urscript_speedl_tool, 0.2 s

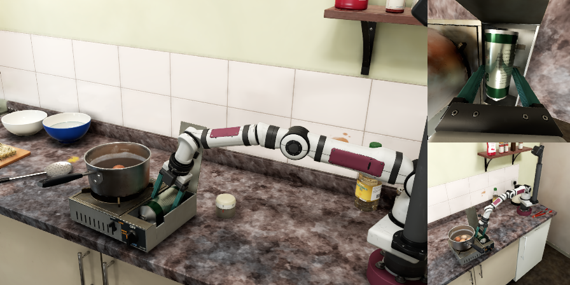R -138 693 1187, -35 91 22, 76 41 -50, 63. Camera 774, 1 39 92, 100 -2 0

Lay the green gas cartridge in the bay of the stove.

speedl(in_tool([0.000, 0.000, 0.000, 0.00, 0.00, 0.00]), a=5)
rq_move(85)
